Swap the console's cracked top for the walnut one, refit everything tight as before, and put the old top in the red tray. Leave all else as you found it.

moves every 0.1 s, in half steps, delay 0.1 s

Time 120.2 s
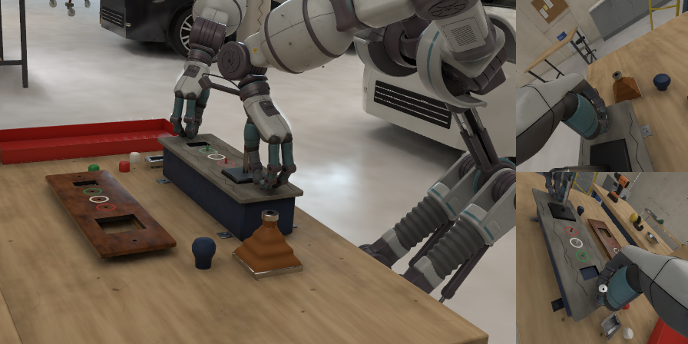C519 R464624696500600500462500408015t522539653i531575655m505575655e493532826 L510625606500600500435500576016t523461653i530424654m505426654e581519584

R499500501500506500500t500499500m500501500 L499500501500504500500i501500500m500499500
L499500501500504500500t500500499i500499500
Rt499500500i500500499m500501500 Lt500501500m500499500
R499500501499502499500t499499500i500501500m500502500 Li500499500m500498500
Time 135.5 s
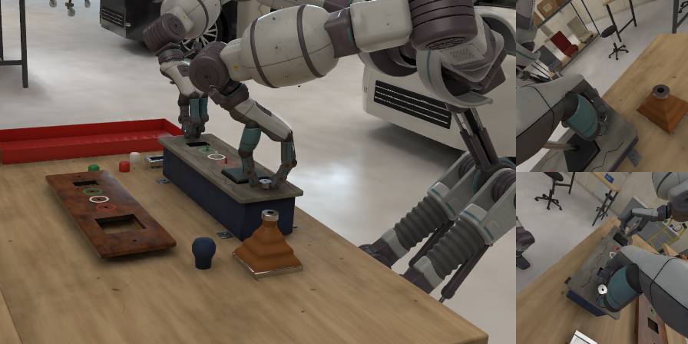C519 R463624696500600500555500416022t521535654i530578654m505576655e488536814 L510624605500600500401500489021t521464653i530422655m506423654e581533578

R499502501500492500500i500496500m500500499 L500500500500490500500t500497500i500504499m500501500
R499502501501454501500i500496500m500500499 L500502500500454500500t501488497i500509497m500503498
R499502501503414500500t500505499i500498499m500497499e474534425 L500502500501414501500t502482495i499512496m500504497
R499502499503396500500t501514497i499492497m501493498 L501502499501396501500t502482495
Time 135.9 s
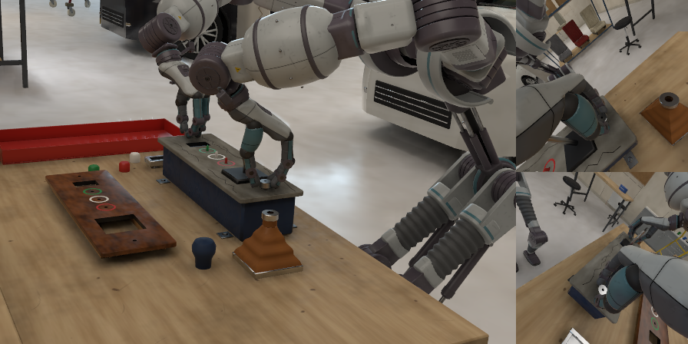C519 R463624696499600499579500439021t521535653i530576655m505575655e485541806 L510624606500600499410500456017t521463653i530424654m506425654e585534576

R497500497503392500500t502522494i499487495m501491497e480520392 L504500498501392501500t503481494i499512496m501505498
R499500499503390500500t502521494i499486495m501492497 L504500501501392501500t503480494i499514496m501506498
R499500499503390500500t501520494 L503500503503392503500t504479493i499514495
R499498499504392501500e500492405 L501500501503392503500m500507497
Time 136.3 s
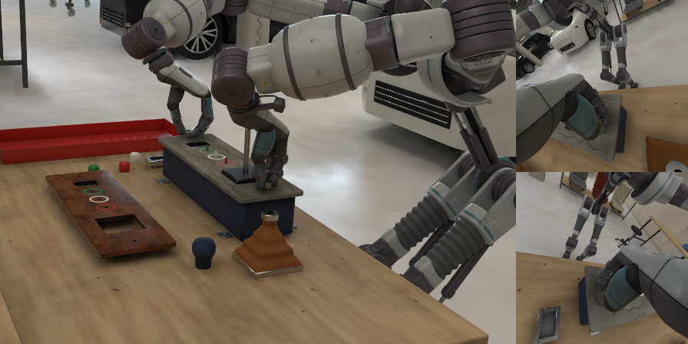C519 R463624696500600498599500516015t523538653i530575654m506573654e481545785 L511624606501600498470499405016t520462653i530425654m506425654e602537569

R500498497506392503500 L501500501503392503500
R500498497503398503500e513458430 L500500503502398504500
R501498499503404503500 L500500503502404504500
R501498499503414503500 L500500503502414504500
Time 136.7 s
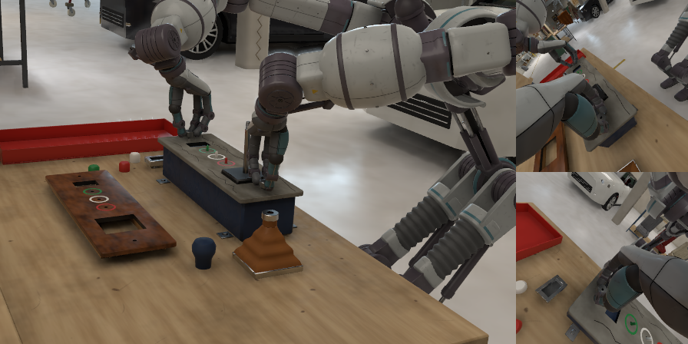C519 R463624696500600499560501580015t524538653i530575654m506572654e483539772 L511624606501600499545499411016t521461652i530425654m505425654e624541565

R500498497503424503500 L500500503500426503500
R501498499501432501500t498520493 L499500501500434503500
R501498499501436501500 L499500501500438503500
R501498499501442501500 L499500501500444503500
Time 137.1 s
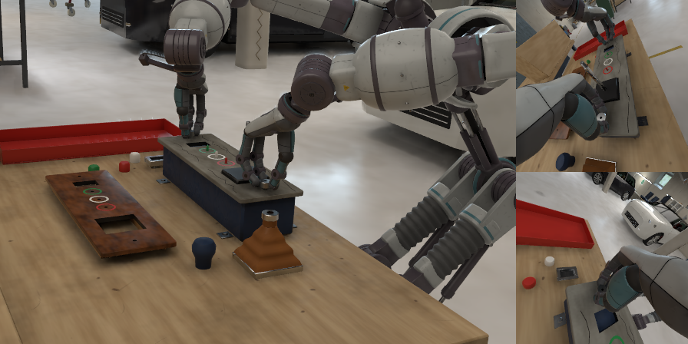C519 R463624696501600499517500598015t524538653i530575654m506572654e484537770 L510624607501600500581499441016t521461652i530425654m505425654e634542564

R501498499501446501500 L499500501500448503500e520468508
R501498499501448501500 L499500501500448500500
R501498499499448501500 L499500501500448500500
R501498499499446501500 L500500503500448500500e501496501
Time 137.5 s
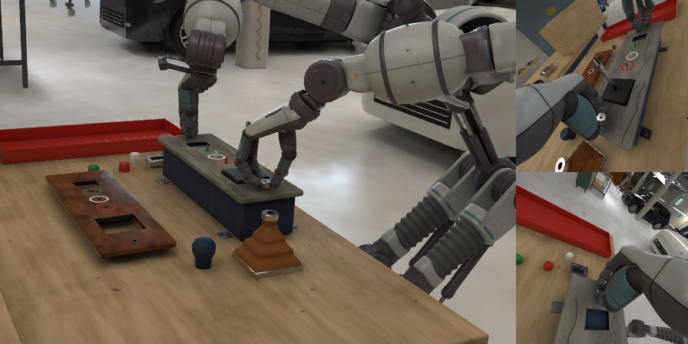C519 R463624696501600500472500596015t523539652i530575654m506572654e485533774 L510624607500600500598500482016t521461652i529426654m505425654e639534567

R503498500499444501500e507476525 L499500501500446500500e504532490
R504498498500444500500t497519494 L500500500500444500500e497540489
R503498500500442500500 L500500500499440501500e477520495
R503498500499434501500 L499500501497434500500
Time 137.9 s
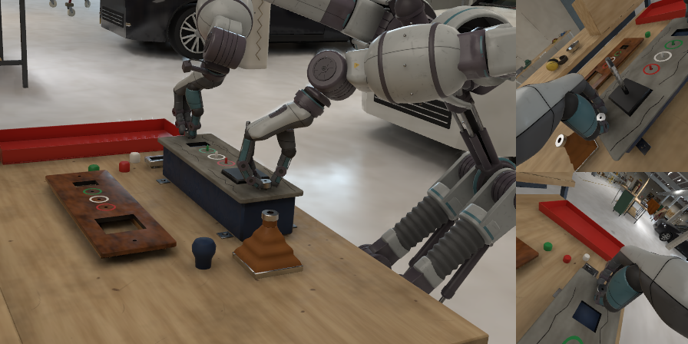C519 R463624695501600501435500576015t523539652i530575654m506573654e486528780 L510624607500600501597500524015t520461652i529426654m505425654e637540565

R503498500499428501500 L499498501499428499500e435460508
R503498500499422501500 L497500500499422499500
R503498500500414500500 L499500499500414500500
R504498501499406499500e513498601 L500498500499406499500
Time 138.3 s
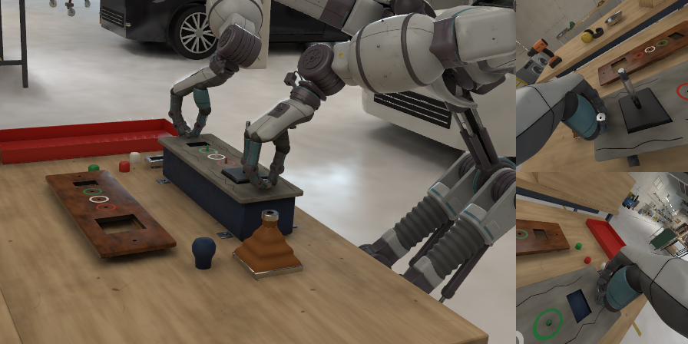C519 R463624695500600501404499527015t521539652i530575654m506573655e487526794 L509624607499600501568500574015t520461652i529426654m505425654e621530568

R503498503497398500500 L499500499500398497500
R503498503497396500500e520512617 L500500500498396496500
R503496503499402499500 L500496500498404496500
R503496503499412499500 L500496500498412496500
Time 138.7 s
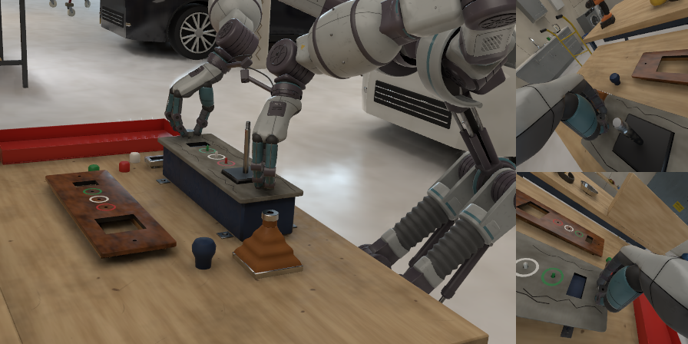C519 R463624695500600502411501454015t521539652i530575654m506573655e491528815 L509624606499600501500499600015t521461652i529425654m505425654e597520577

R503494503497422497500e518508563 L501494501500422497500
R503494503497434497500 L501496501500436497500
R503494503496444499500t501519494m501490496 L501496501501444496500
R501494501499448499500 L501496501501446496500
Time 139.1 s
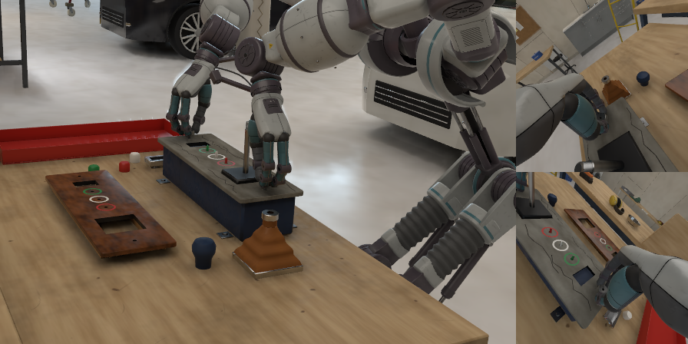C519 R464623696499600501445500417015t520539652i530575654m506574655e493529825 L509623606499600500451499587015t521461652i529425654m505425654e585519582

R501494501499458499500e503504511 L501496501500456497500e476508508
R500496500499478499500
R500496500499494499500 L501500501501494499500
Rt501517495i500488496m500491496
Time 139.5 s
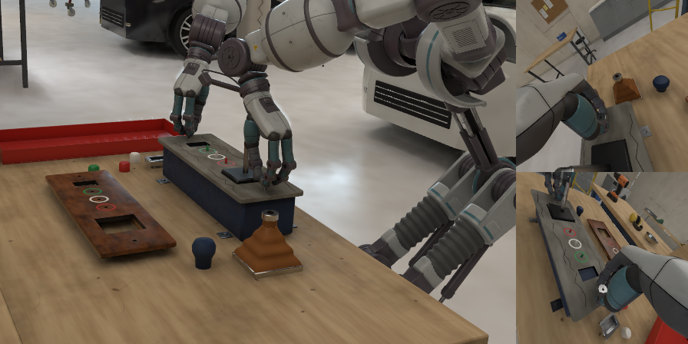C519 R463623696500600501462500407015t520539652i530575654m506574655e494530826 L509623606500600500434500576015t521461652i529425654m505425654e582520583

Rt500512497i500491497m500493497
R500500500 L500500500
hold
R499502499t501513496 L500502497
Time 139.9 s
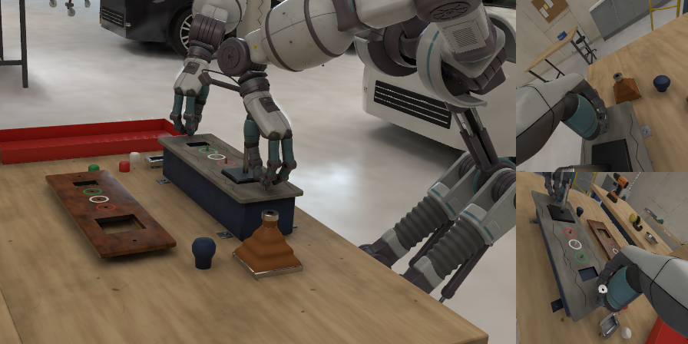C519 R464623696500600500462500408015t520538653i531574654m505573655e494530826 L509623606500600500434500575015t521461652i529425654m505425654e582520583

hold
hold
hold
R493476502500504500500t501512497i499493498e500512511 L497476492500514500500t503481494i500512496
